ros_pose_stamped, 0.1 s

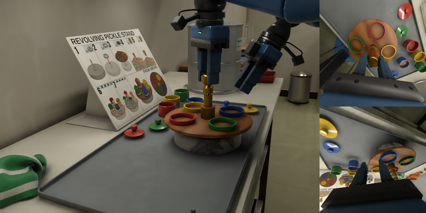R 402 -125 124, 45 26 -85, -50 87 0, 35. L 465 0 170, 0 0 -100, 72 -69 0, 33. Base. Camera 272 687 324, 41 -86 -30, -91 -42 -3
right_pose: {position: {x: 0.4025, y: -0.1248, z: 0.1237}, orientation: {x: -0.247, y: 0.931, z: 0.070, w: 0.261}}
right_gripper: {position: 0.0352}
left_pose: {position: {x: 0.4654, y: 0.0004, z: 0.1700}, orientation: {x: 0.919, y: 0.394, z: 0.000, w: 0.000}}
left_gripper: {position: 0.0326}
base: {forward: 0.0000, left: 0.0000, turn_left: 0.000}

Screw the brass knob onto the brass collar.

right_pose: {position: {x: 0.4024, y: -0.1249, z: 0.1238}, orientation: {x: -0.246, y: 0.931, z: 0.070, w: 0.260}}
left_pose: {position: {x: 0.4646, y: 0.0000, z: 0.1689}, orientation: {x: 0.985, y: 0.173, z: 0.000, w: 0.000}}
left_gripper: {position: 0.0222}
base: {forward: 0.0001, left: 0.0000, turn_left: 0.000}
